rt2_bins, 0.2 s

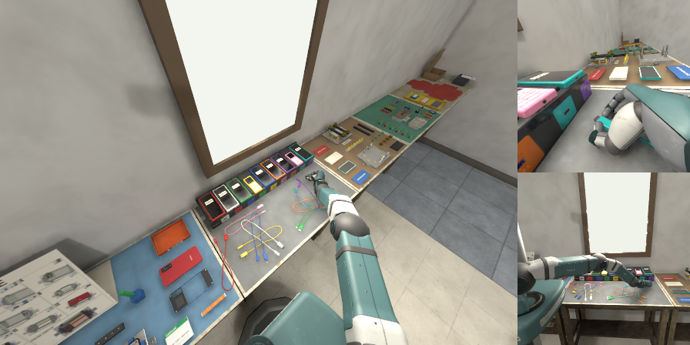R 652 571 -3, 6 76 -65, 100 -5 3, 7, tips 21 31 107, 19 58 106, 5 48 69. Base. Head 52 50. Camera -16 231 826, 40 51 -76, 79 -62 0

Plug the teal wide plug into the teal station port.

0 128 128 128 131 128 127 255 128 129 127 128 128 128 128 129 127 128 128 128 128 128
